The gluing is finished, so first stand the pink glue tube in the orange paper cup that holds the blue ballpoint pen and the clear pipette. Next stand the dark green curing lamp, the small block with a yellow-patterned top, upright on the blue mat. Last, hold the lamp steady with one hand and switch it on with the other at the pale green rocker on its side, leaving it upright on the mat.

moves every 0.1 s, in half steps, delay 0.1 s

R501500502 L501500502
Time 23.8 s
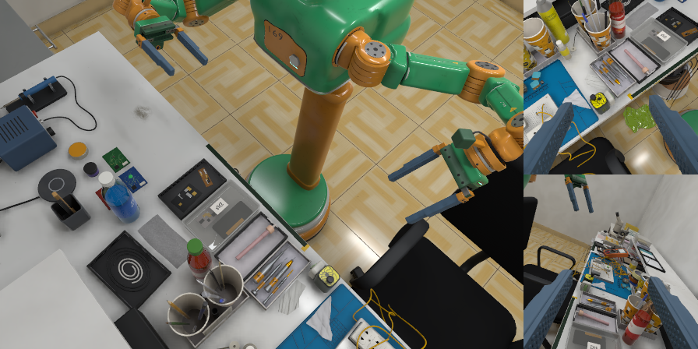C562 R467670404566508425431468436080e461694475 L571675329434573482480506598080e614655386

L493508504507490502500
L484520509521476507494
L476532511532464510500
L472540510541454513496
L471544506546448514500
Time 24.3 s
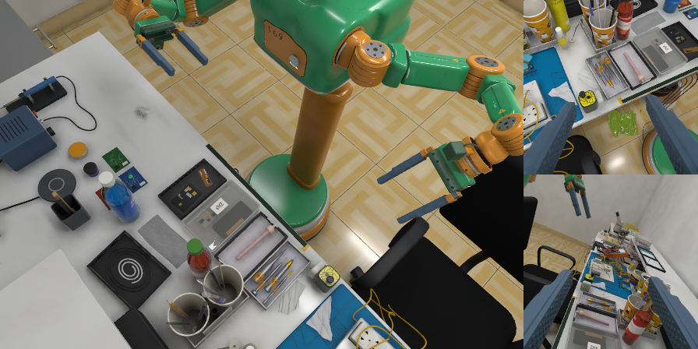C562 R467670404566508425431468435080e461694475 L567681330434573482460487591070e615655389

L472546504548446515497
L473546501548446515500
L475546501548444515496
L477546498548444515500
L477544498548446515496
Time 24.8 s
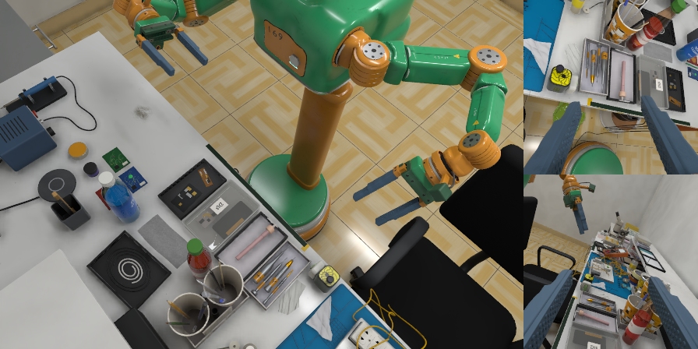C562 R467670404566508425431468436080e461694475 L560694331433572481429446545063e615652392

L475544499548446515500e499492490
L475546499546446516496e499494488
L475544501546444516500
L474544503548444515497
L471544506546446516500
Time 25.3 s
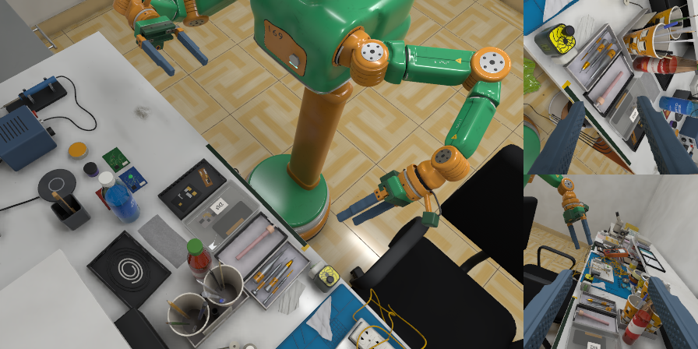C562 R467670404566508425430468436080e461693475 L553706330433571480430430484055e614649388

L467546509546446516496
L465546514546444516500
L463546517546444516500
L461546522544446516500
L456546529545444518500
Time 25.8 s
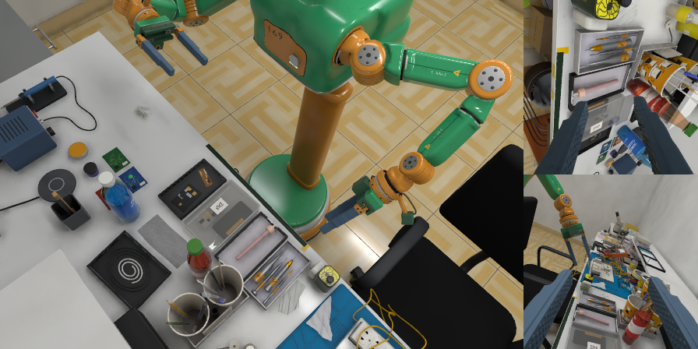C562 R467670404566508425430468436080e461693475 L542720333434571476471446421048e611645378

L452546535543444519500
L448548538543444519497
L448546542541446519497
L449544546539450518500
L456538542532458516500
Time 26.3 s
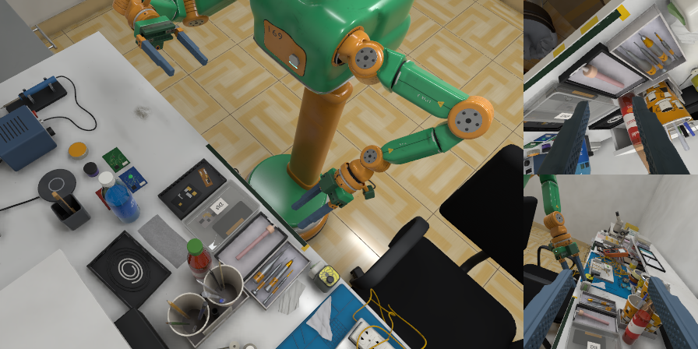C562 R467670404566508425430468436080e461693475 L529732342435570470520478405045e603652363

L464530533524466512500
L477518521517480508500
L493506510507492502500
hold
hold
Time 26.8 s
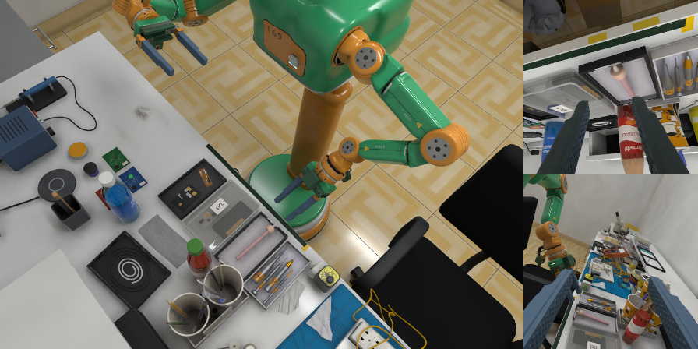C562 R467670404566508425431468436080e461693475 L521739350437570467546500411045e594662354

L500502500500500500500
R501500502 L491512492502492499500
L483524484501484498497
L476538476503476495500
L475548472505470494496
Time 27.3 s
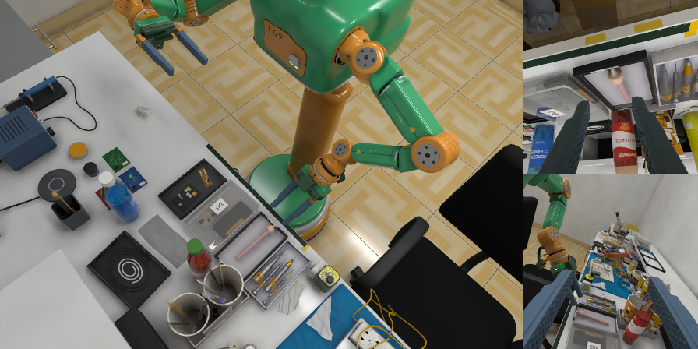C562 R467670404566508425431468436080e461693475 L518742347440571462553500415042e590665352

L476550476503476495500
L483546484501484496500
L493536492501490498500
L499526496
L499514498
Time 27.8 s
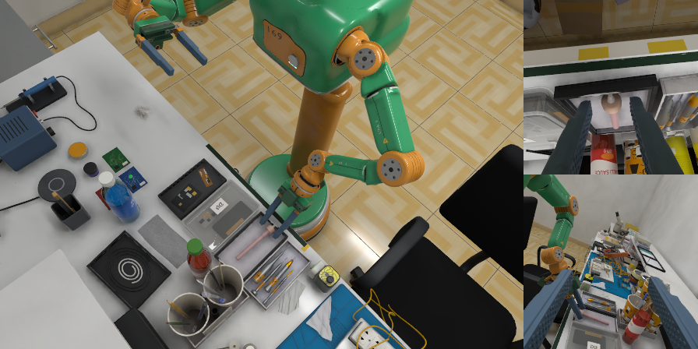C562 R467670404566508425430468436080e461693476 L513754342450574455567500426040e576676349

hold
hold
L501500502500500500477
hold
hold
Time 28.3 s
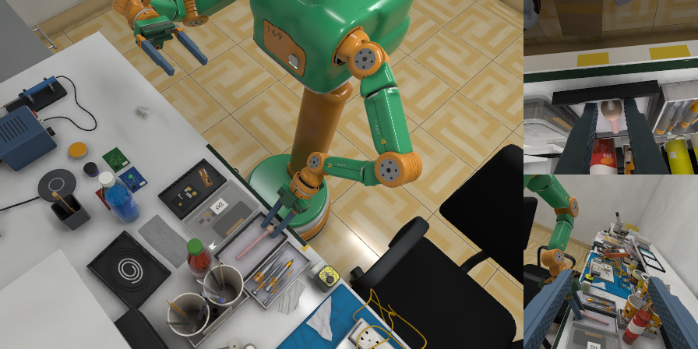C562 R467670404566508425431468436080e461693476 L513756342450574455567500426027e575677349

hold
L502496501
L502482501500500500495
L500468500
L500456500
L500448500
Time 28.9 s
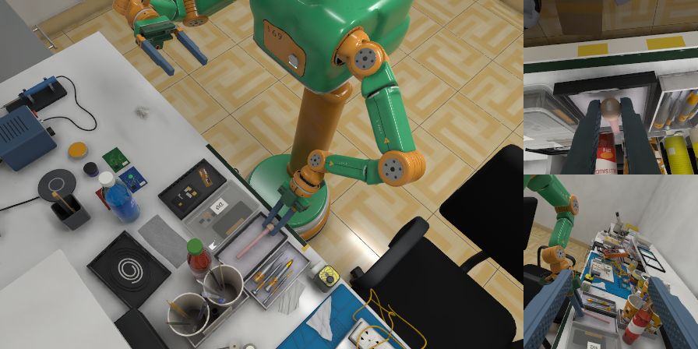C562 R467670404566508425431468436080e461693476 L513752342450574455567500426020e577675348

L500454500
L501466502
L500480500
hold
hold
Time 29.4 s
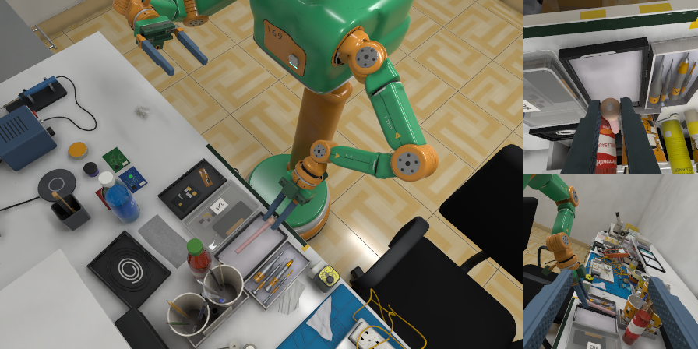C562 R467670404566508425431468436080e461693475 L513742342450574455567500426020e581670348

hold
hold
hold
L501500504
L503500503
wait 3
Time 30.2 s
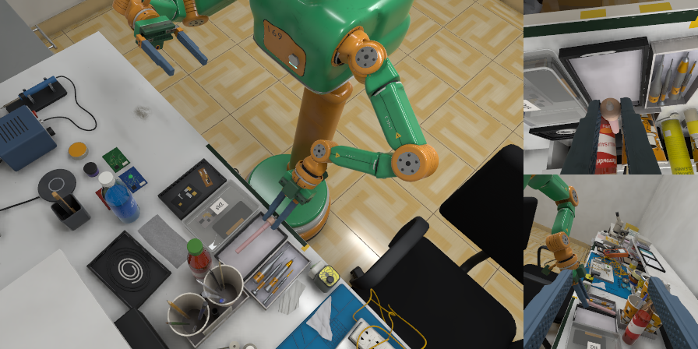C562 R467670404566508425431468436080e461693476 L513742342450574455567500426020e581670348

L497486497491514492500
L491472490482530482500
L489462484474542474500
L489454482468550468500
L488450481467552466500
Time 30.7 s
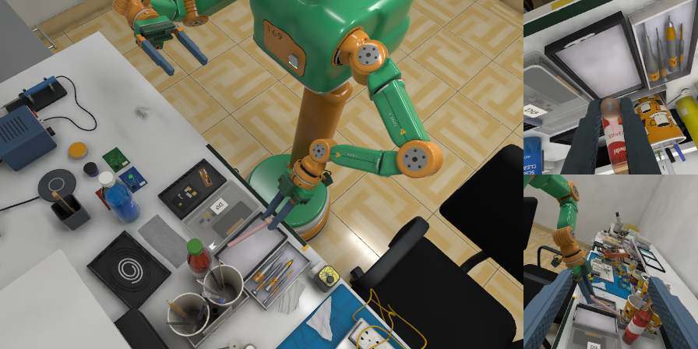C562 R467670404566508425431468436080e461693476 L511735339451575456545479413020e582666348

L488452481469554465500
L490454480469556463500
L492452479467556464500
L494454479469556465500
L494456479471556465500
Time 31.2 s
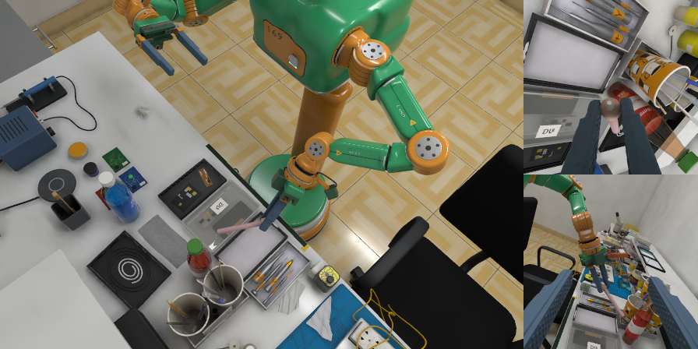C562 R467670404566508425431468436080e461693476 L508723334455578458492449414020e583659347

L496458478471556465500
L496460478470558467500
Re498500499 L495462476470560467500e493478498
L495462476472558467500
L495462476472558467500
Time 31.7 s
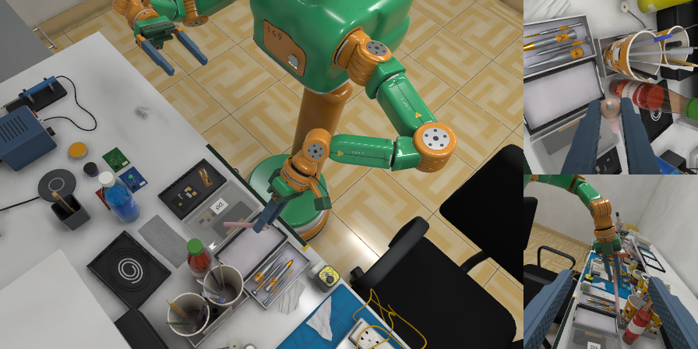C562 R467670404566508425431468436080e461693476 L507710326459582460430444456020e582654347

L497466476470560467500
L497468476470560469500
L495470476470560469500
L495474474468560470500
L495476474469558472500
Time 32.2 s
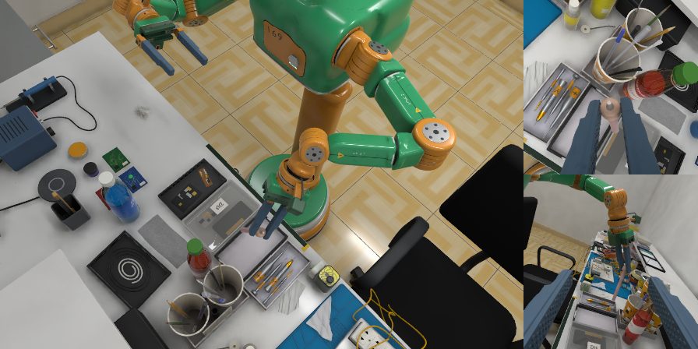C562 R467670404566508425431468436080e461694476 L505701320463584460407467517020e580650346

L493478477469556473500
L494482479471552477500
L495488483476540482500
L496492487482530487500
L498494494490516493500
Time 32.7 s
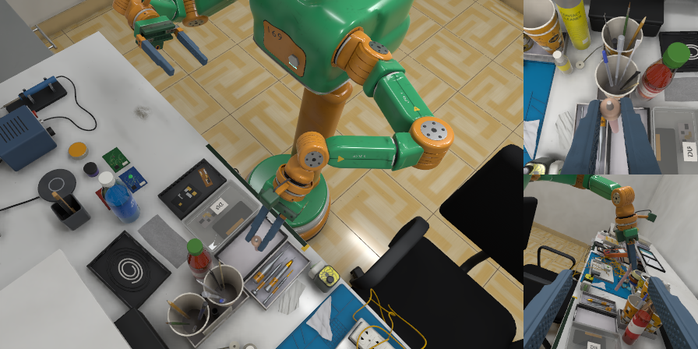C562 R467670404566508425431468436080e461694476 L503697314462582457420495560020e578648346

hold
hold
L502500501
L499500498500502500500
L488496489497506503500e491494498
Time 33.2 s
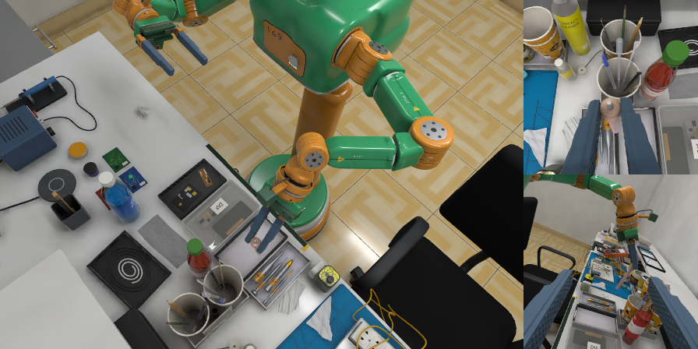C562 R467670404566508425431468436080e461694476 L503696313462581456425500566020e578648345

L474492476492510509500e487492498
L457492460485516515500
L447496453482520518500
L455522459482520518500
L469552473485516515500
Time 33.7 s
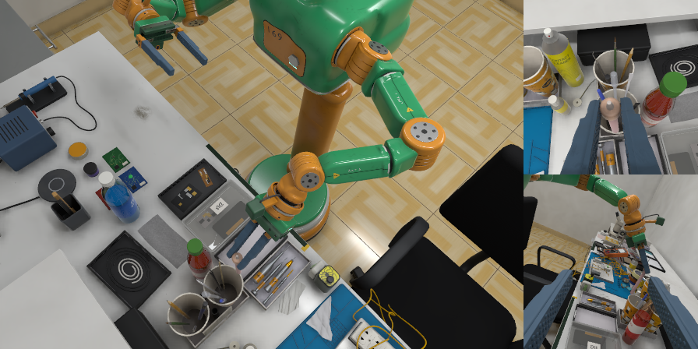C562 R467670404566508425430468436080e461694476 L492696303448572455434500576020e574648344

L488572487492508509500
L499580498
L504578505
L504572505
L503562503
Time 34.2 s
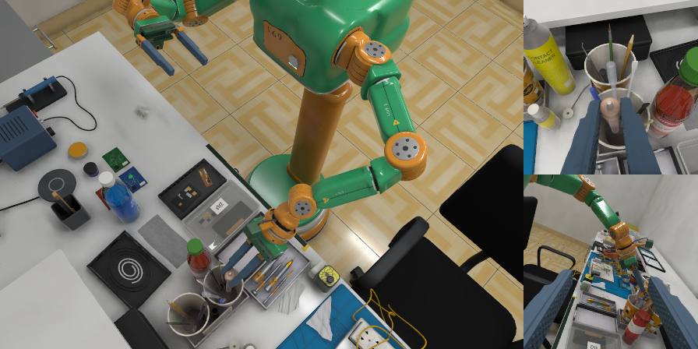C562 R467670404566508425431468436080e461694476 L489716301441567455439500579020e571656343

L503550503
L503536503
L503524503500500500516
L503512503
hold
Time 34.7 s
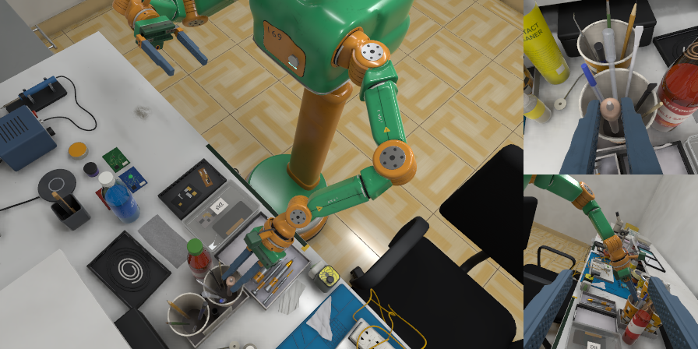C562 R467670404566508425431468436080e461694476 L489727301441567455439500579032e568662343

L501500502
hold
hold
hold
hold
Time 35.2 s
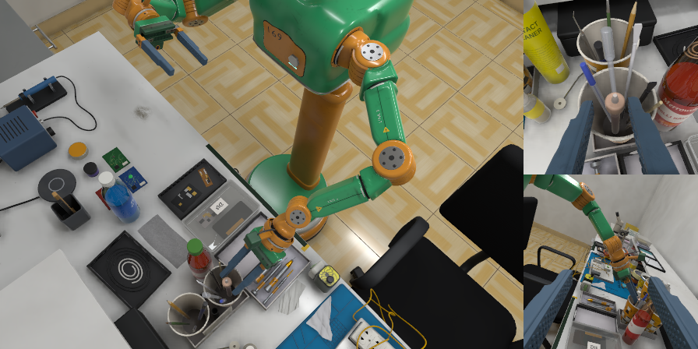C562 R467670404566508425431468436080e461694476 L489727301441567455439500579036e568662343

hold
hold
hold
hold
hold
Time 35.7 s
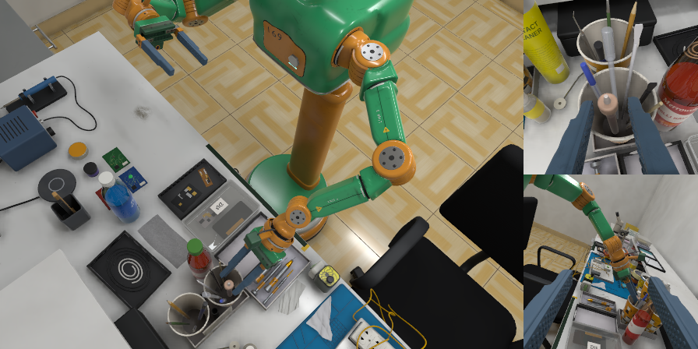C562 R467670404566508425431468436080e461694476 L489727301441567455439500579036e568662343

hold
hold
hold
hold
hold
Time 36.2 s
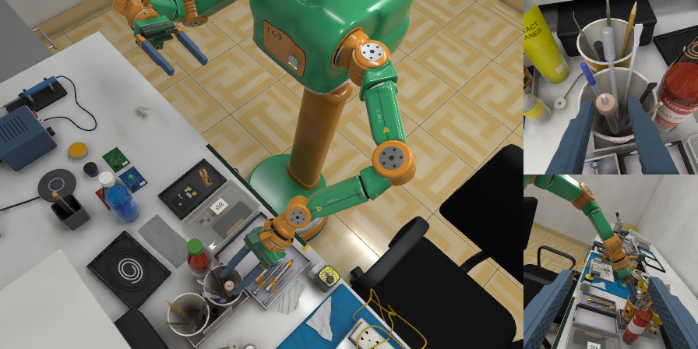C562 R467670404566508425431468436080e461694476 L489727301441567455439500579036e568662343

hold
hold
hold
hold
hold
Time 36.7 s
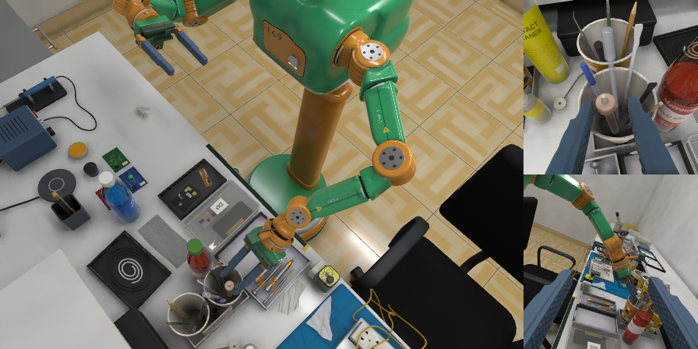C562 R467670404566508425431468436080e461694476 L489727301441567455439500579036e568662343

L511482509
L522464519
L535444527500498500500
L547436534500492500503
L567456531503468497500
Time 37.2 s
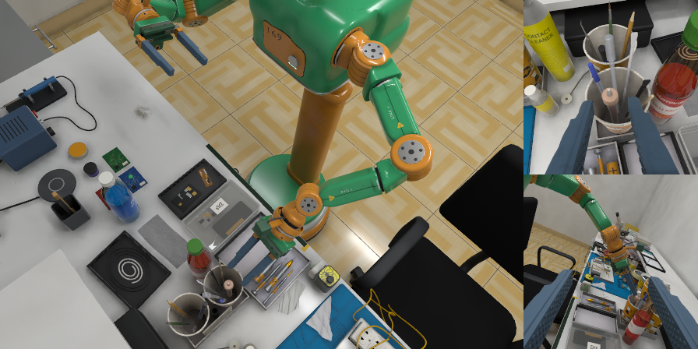C562 R467670404566508425431468435080e461694476 L495718305442567454438500578037e575659344

L583484522507442494508
L585508513508428493500
L583524507510424493508
L581532506511422495500
L579534506510422497507
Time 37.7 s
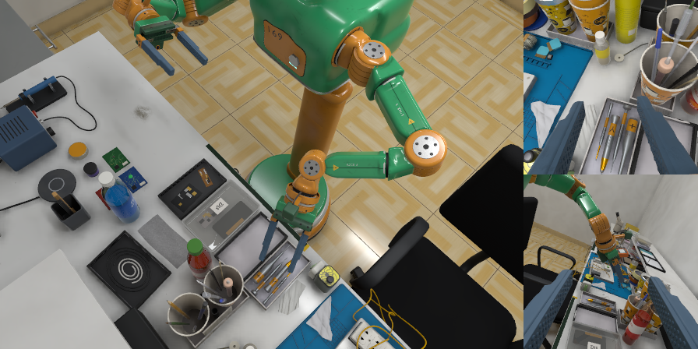C562 R467670404566508425431468435080e461694475 L517718309478573435405500531055e581658346

L578534509510422497500e457506488
L579536513512422499504e460508491
L572534512510426499500e471510494
L565530515508432500500e478510496
L551524512507444502500
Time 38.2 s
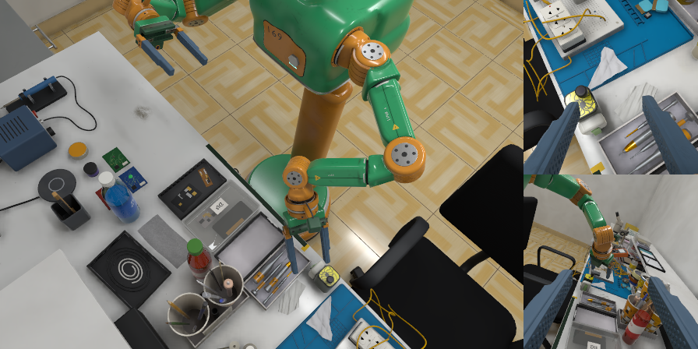C562 R467670404566508425430468436080e461694476 L537727311523579443407500462066e572661344

L538518510505460503500
L521508507502478499500
hold
hold
L501500502
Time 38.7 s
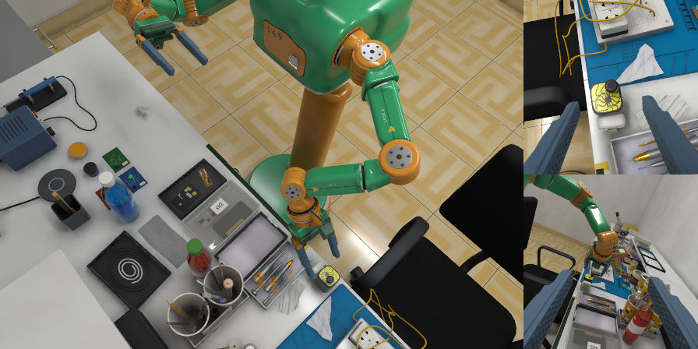C562 R467670404566508425431468436080e461693476 L544730312536581453420500440066e570662343

hold
L506506500501496502500
L517518495501490502500
L522536489500488500500
L521554488500490500500
L520560490501492502500
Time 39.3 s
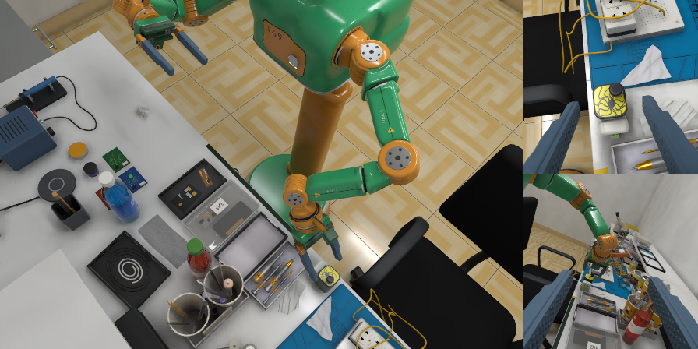C562 R467670404566508425431468436080e461693476 L546733311537581455423500436066e570664344

L514556492
L508546493
L505534496
L504522499
hold
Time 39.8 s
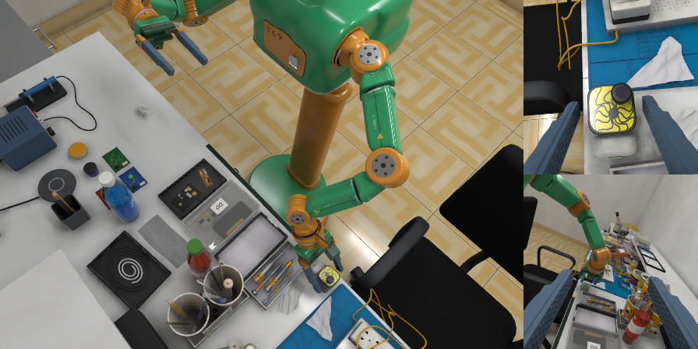C562 R467670404566508425431468436080e461693476 L550749308539581457426500433066e567670344

hold
hold
L501500502500500500471
hold
hold
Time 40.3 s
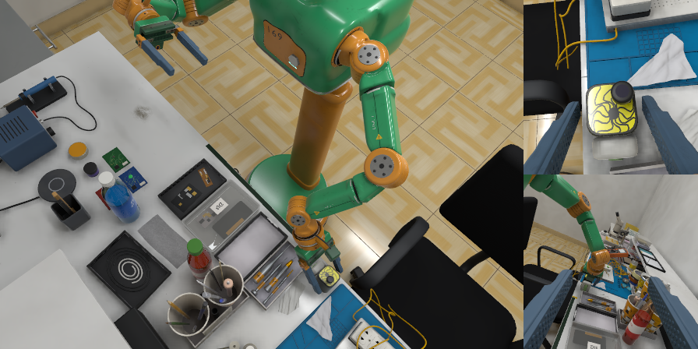C562 R467670404566508425431468436080e461693476 L550750308539581457426500433055e567670345

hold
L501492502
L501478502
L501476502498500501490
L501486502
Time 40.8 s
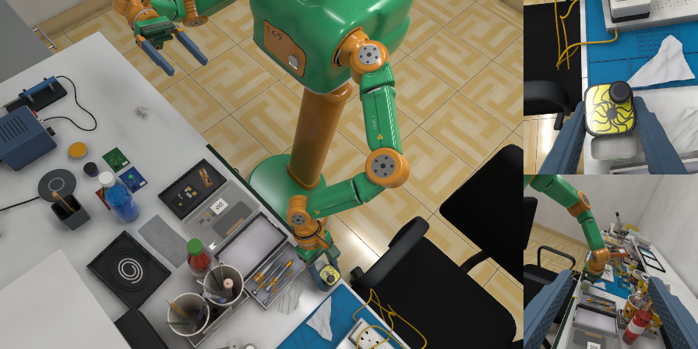C562 R467670404566508425431468435080e461693476 L550748308539581457426500433044e568669344

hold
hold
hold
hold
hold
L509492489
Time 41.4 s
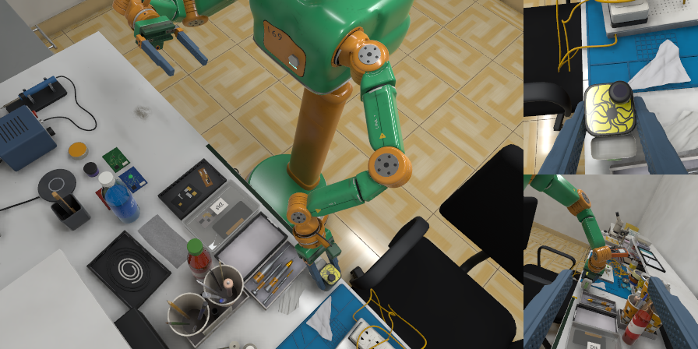C562 R467670404566508425431468436080e461693476 L550747308539581456426500433044e568669344

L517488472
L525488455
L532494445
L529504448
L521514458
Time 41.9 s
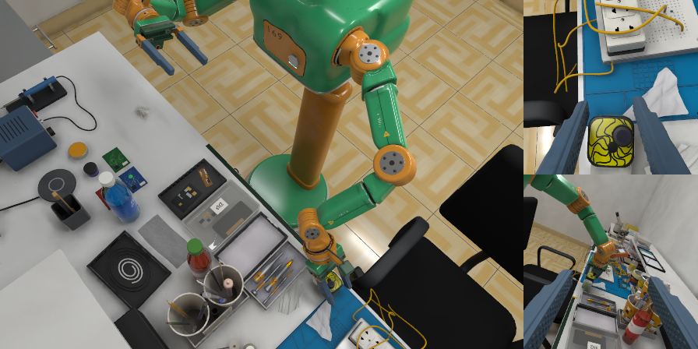C562 R467670404566508425431468436080e461693476 L556745297539581457426500432046e570667344

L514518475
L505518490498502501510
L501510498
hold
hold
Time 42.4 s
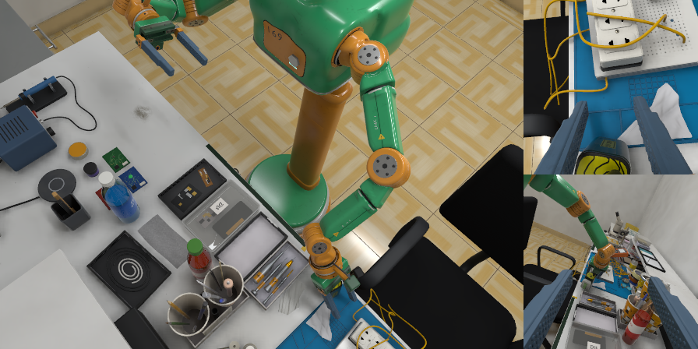C562 R467670404566508425431468436080e461693476 L558749292539581457426500433054e568670345

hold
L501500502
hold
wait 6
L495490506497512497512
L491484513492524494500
